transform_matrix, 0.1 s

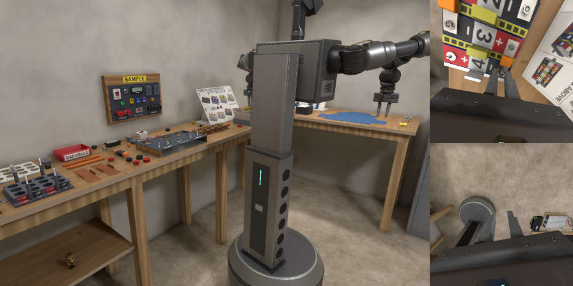R 501 -290 1033, 0 0 -100, 38 -92 0, 27. L 512 671 978, 0 0 -100, -24 97 0, 14. Base. Camera -1126 -727 1321, 63 71 -30, 75 -67 0
right matrix: 0.924 0.381 0.000 0.501 0.381 -0.924 0.001 -0.290 0.000 -0.001 -1.000 1.033; gripper: 0.027
left matrix: -0.971 -0.238 0.001 0.512 -0.238 0.971 -0.001 0.671 -0.001 -0.001 -1.000 0.978; gripper: 0.014
base: 0.000 0.000 0.000

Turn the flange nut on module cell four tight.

right matrix: 0.924 0.381 -0.001 0.501 0.381 -0.924 0.001 -0.290 0.000 -0.001 -1.000 1.033
left matrix: -0.806 -0.591 0.001 0.513 -0.591 0.806 -0.001 0.671 -0.001 -0.001 -1.000 0.978
